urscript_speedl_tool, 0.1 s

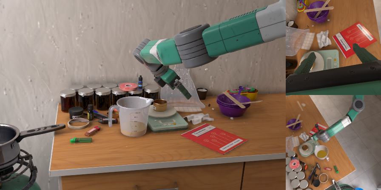R 154 458 1294, 61 74 27, 40 0 -91, 109. Base. Camera 630, 1 35 94, 100 -2 0

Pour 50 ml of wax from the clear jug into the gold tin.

speedl(in_tool([0.000, 0.000, 0.000, 0.00, 0.00, 0.00]), a=5)
rq_move(3)
set_base([0.000, 0.205, 0.00])
